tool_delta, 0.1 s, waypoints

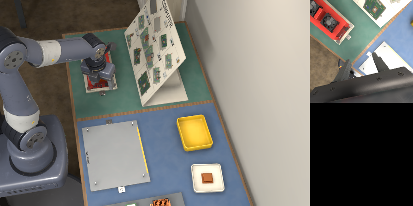R -117 1269 1022, 11 99 12, 94 -6 -34, 60. Base. Camera 2269, 5 80 60, 100 -6 0

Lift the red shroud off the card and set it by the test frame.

R584445517505493471500 B500500500
